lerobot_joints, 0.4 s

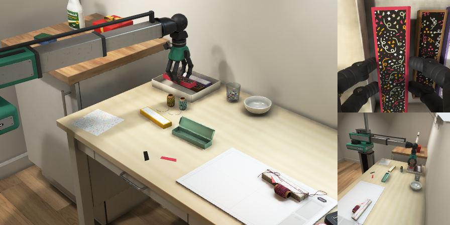R joints -83 240 240 0 -90 -10, 172 952 828, 0 0 -100, -5 100 0, 35, tips 18 -26 146, 18 25 146, -18 25 146, -18 -26 146. Torso joints 744. Camera 1644 -443 1790, -65 58 -49, 68 73 -2
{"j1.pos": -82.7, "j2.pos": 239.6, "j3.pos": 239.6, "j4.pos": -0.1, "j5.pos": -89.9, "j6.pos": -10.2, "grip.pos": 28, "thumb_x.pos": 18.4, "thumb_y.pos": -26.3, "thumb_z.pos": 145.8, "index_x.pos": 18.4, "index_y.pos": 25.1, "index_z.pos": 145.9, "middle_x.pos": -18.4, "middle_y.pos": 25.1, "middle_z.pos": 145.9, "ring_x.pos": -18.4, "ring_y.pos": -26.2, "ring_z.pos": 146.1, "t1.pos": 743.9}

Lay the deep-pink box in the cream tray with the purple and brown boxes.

{"j1.pos": -82.8, "j2.pos": 240.8, "j3.pos": 240.8, "j4.pos": -0.3, "j5.pos": -90.3, "j6.pos": -10.2, "grip.pos": 16, "thumb_x.pos": 18.4, "thumb_y.pos": -19.8, "thumb_z.pos": 144.0, "index_x.pos": 18.4, "index_y.pos": 15.0, "index_z.pos": 143.1, "middle_x.pos": -18.4, "middle_y.pos": 14.2, "middle_z.pos": 142.9, "ring_x.pos": -18.4, "ring_y.pos": -16.1, "ring_z.pos": 143.9, "t1.pos": 697.2}
